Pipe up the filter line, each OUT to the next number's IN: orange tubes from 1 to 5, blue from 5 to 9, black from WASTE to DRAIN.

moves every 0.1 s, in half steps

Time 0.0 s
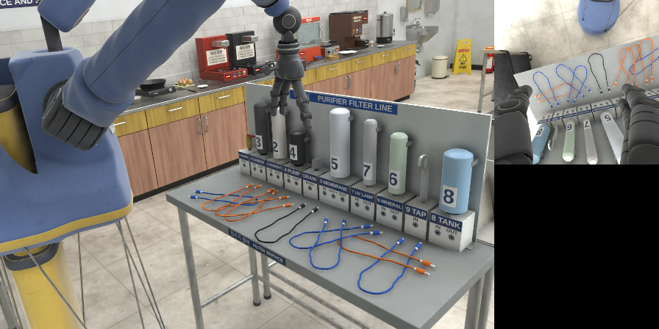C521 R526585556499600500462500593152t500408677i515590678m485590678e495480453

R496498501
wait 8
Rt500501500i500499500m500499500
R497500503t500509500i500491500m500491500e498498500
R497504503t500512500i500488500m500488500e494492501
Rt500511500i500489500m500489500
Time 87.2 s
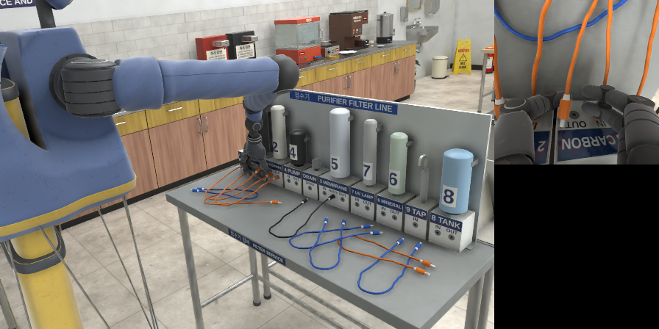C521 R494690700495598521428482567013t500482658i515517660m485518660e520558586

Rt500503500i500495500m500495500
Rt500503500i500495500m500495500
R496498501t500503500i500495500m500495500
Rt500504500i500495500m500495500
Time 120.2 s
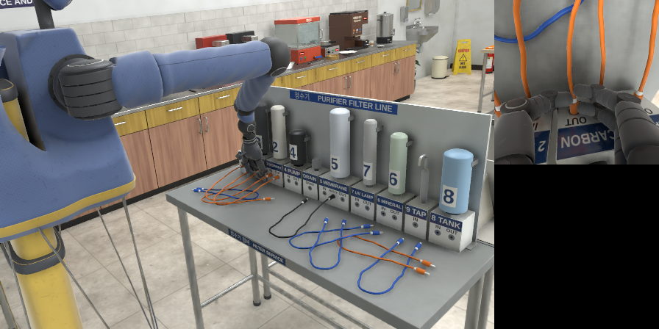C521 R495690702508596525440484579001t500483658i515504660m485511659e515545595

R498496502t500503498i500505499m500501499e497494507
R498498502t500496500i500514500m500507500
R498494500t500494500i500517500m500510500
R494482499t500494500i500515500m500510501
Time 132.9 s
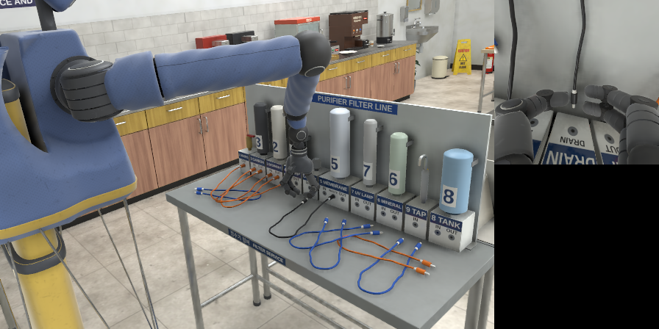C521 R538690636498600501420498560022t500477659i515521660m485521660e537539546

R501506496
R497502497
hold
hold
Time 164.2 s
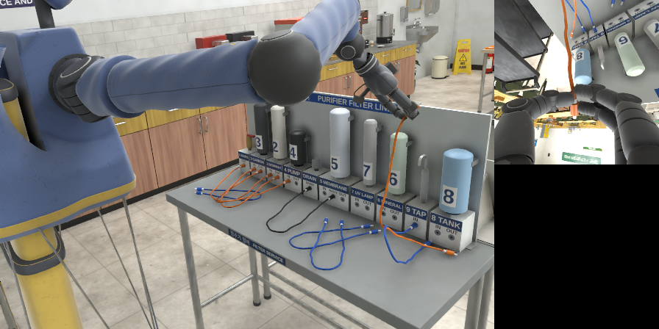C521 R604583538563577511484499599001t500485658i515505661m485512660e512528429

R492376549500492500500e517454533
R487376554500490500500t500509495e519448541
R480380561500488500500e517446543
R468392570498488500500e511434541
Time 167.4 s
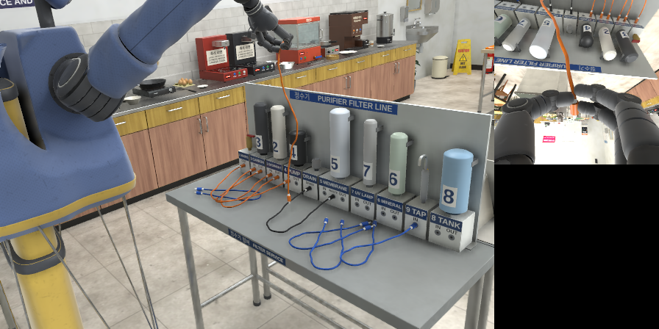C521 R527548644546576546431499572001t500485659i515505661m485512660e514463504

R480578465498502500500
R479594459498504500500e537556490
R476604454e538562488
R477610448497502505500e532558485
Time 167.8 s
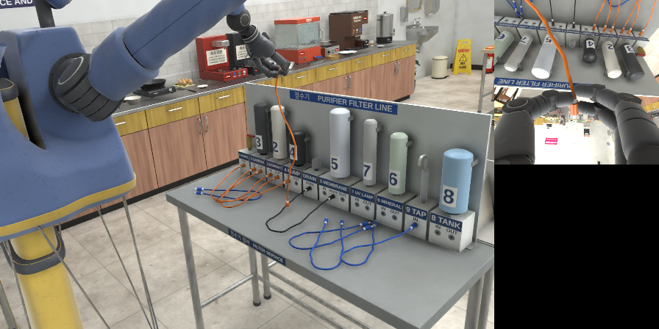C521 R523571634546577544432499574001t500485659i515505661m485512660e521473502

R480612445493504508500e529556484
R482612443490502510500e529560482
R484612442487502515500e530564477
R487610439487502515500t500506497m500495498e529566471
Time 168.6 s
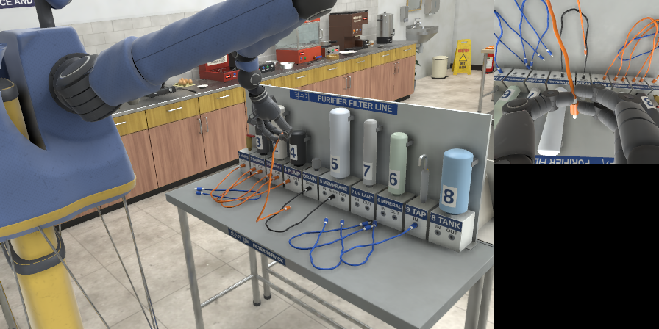C521 R520622608532590529434499575001t500485659i515505661m485512660e532499494

R514618468494502501500t500506497m500495498e524580489
R524618489495502497500m500496498e523578513
R537616509495504495500i500494497m500495498e522574536
R545610527494504493500t500507496i500494496m500494497e520568555
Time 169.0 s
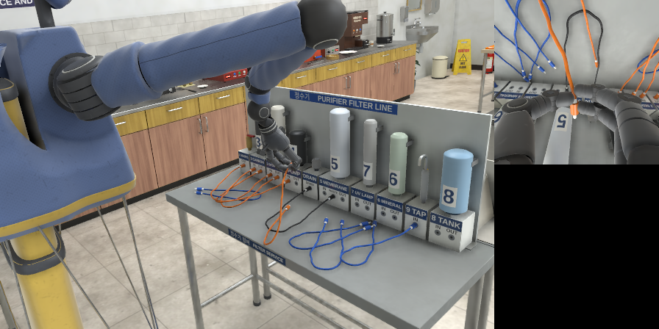C521 R527650606534591524436504577001t500485659i515505661m485512660e537515499

R550604544493504495500t500508496i500493496e516562576
R554598554486506501500t500509495i500492495m500493496
R558592559483506506500t500510495m500492496
R555586558480506510500
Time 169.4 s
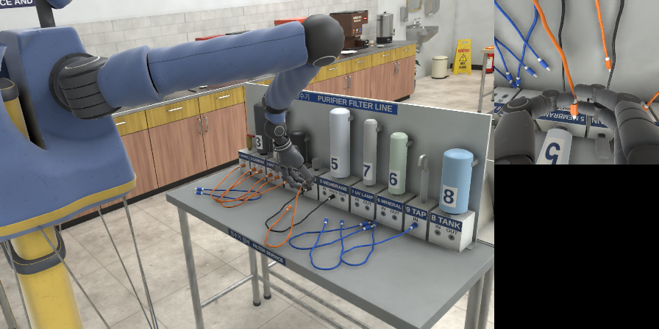C521 R540673617533594512439511578000t500485659i515505661m485511660e540528520

R553582554479508515500
R545568546483506516500i500491495e496566577
R536552535485504516500e495568552
R523534524490504512500
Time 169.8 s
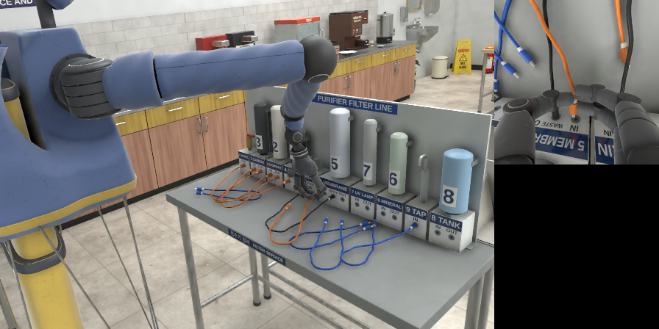C521 R549688626521598498441514579000t500486659i515505661m485510660e539542537

R514520516494502509500t500508495i500492495m500494497
R506508507t500508496i500493496m500495498
R498500502t500505497i500495497m500497499
hold
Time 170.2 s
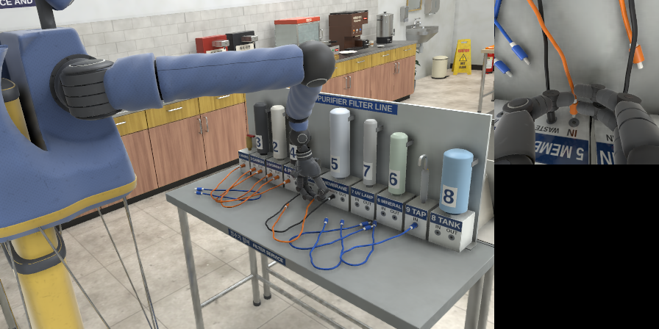C521 R550690627518598496441514579000t500485659i515505661m485511660e538545541

hold
hold
hold
hold
R498498500
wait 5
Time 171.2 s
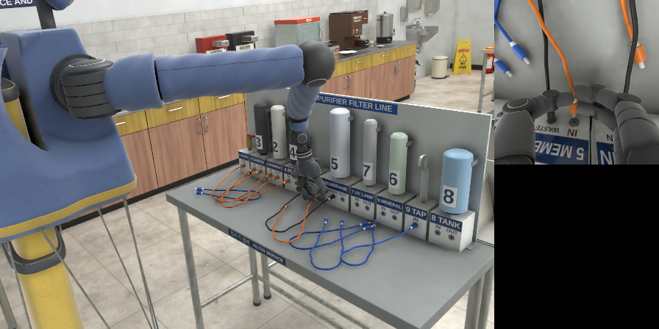C521 R551690627518598496441514579000t500485659i515505661m485511660e538545541

R498490498503496495500
R498486498506494491500
R498488500505496493500
R499494504
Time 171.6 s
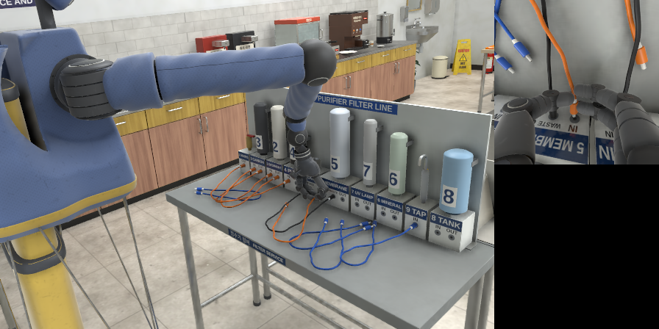C521 R551689627522598500439514578000t500485659i515505661m485511660e539544538

hold
hold
hold
hold
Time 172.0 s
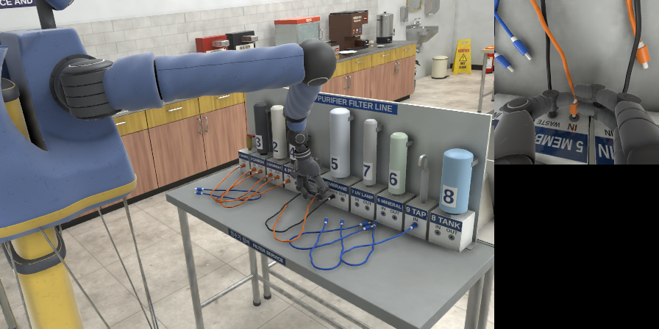C521 R551689628522598500439514578000t500485659i515505661m485511660e539544539

hold
hold
hold
R498496502
hold
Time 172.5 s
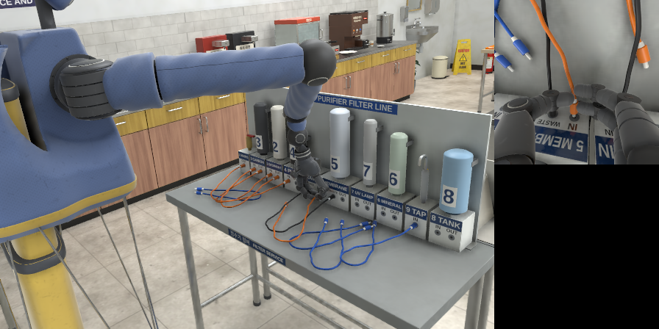C521 R551688628522598500439514578000t500485659i515505661m485511660e539544539

R501498504
R503500505
R503498505
R501496504
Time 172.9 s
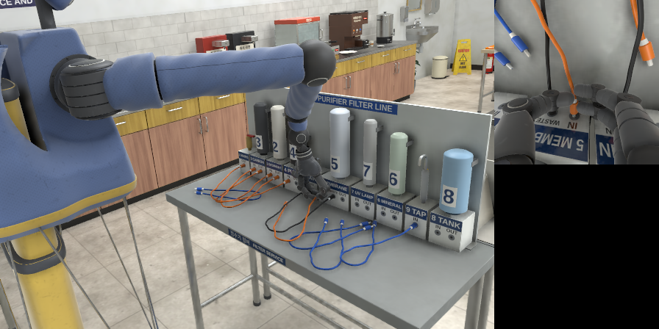C521 R553689629522598500439514578000t500485659i515505661m485511660e538544539

R498496502
hold
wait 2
R498496502
R501496504
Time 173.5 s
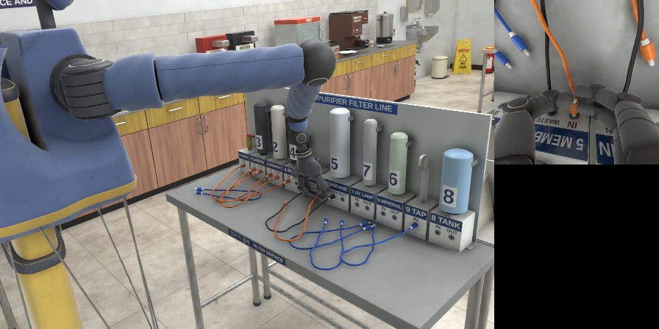C521 R553689629522598500439514578000t500485659i515505661m485511660e538544540

R501496506
R504494507t500507496i500494496m500495497
R506492509t500508495i500493496
R506490509t500509495i500492496m500494497
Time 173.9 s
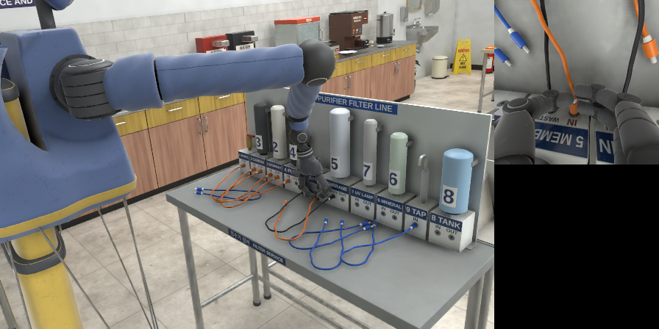C521 R554689630522598499439514578000t500485659i515505661m485511660e538544541

R506490511t500510494i500492495m500493496
R509490512i500491495
R511490514
R514490516
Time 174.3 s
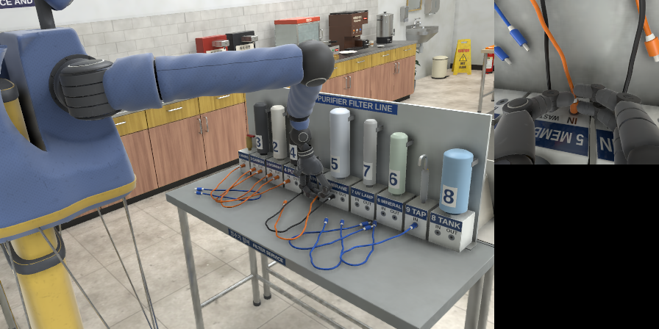C521 R555688631522598499439514578000t500485660i515504661m485511661e538545541

R511492514m500492496
hold
hold
hold
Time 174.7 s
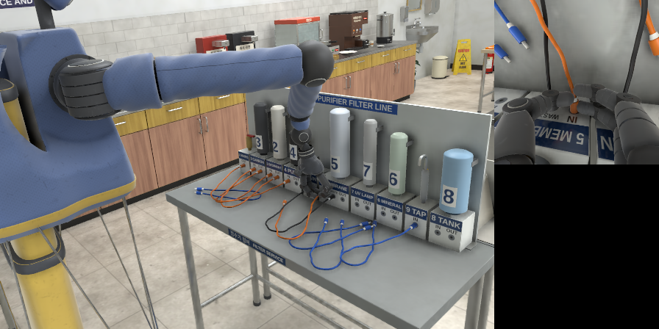C521 R555689631522598499439514578000t500485660i515504661m485511661e538545542

R502490508i500492495
R497490505t500506495i500498496m500496497
R497490503502498500500t500498498i500509498m500504498e502494500
R497486503t500493500i500516499m500510499
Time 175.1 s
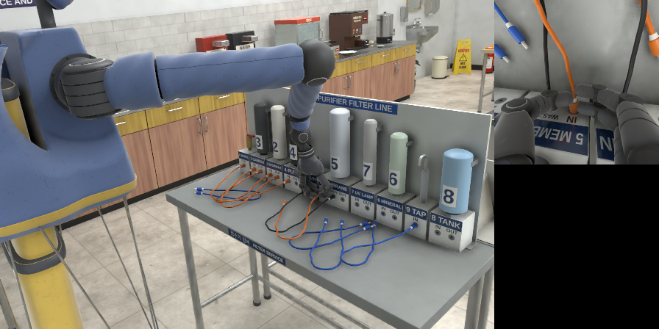C521 R555689631522598500439514578003t500484660i515506660m485511660e538544541

R494474501t500493500i500516500m500511500
R485464495500498500500t500494500m500508501
R455460491499482506500t500498499i500505500m500503501
R421466492499462513500i500501500
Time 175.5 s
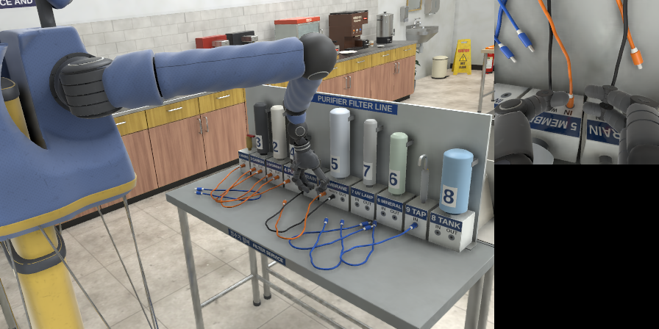C521 R548681630519598502431512571022t500476659i515522660m485521660e539540538

R398480503496444519500e500478492
R390496511492434522500
R403510515492440520500
R423518512491452516500
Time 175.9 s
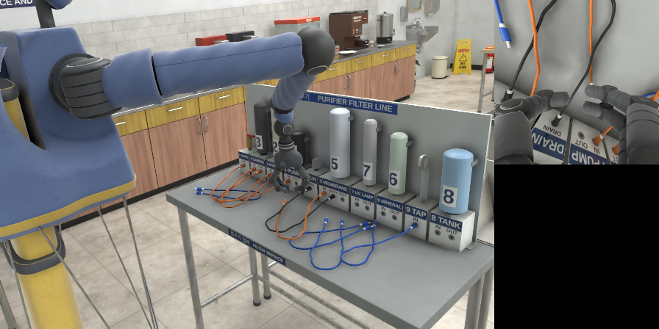C521 R528681632505600503407503538022t500477659i515522660m485522660e538536539

R446520507494466511500
R468516503497480507500
R485506499499492504500
hold
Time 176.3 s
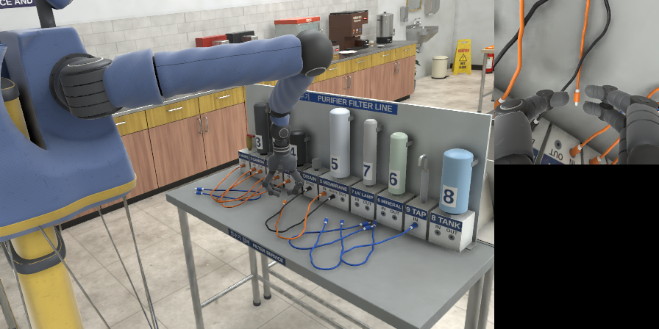C521 R521685633499600501402498521022t500477659i515522660m485522660e537538543

R496498501
R497498503
hold
hold
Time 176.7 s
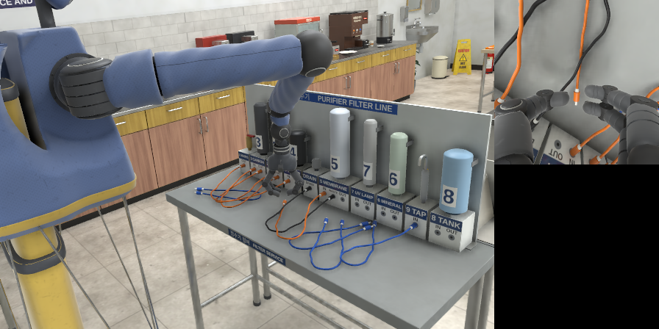C521 R521685633498600501402498521022t500477659i515522660m485522660e537538543

R497498517500492500500
R499498535500484500500e489496543
R502502555500476498500e484496561
R504510565500472498500
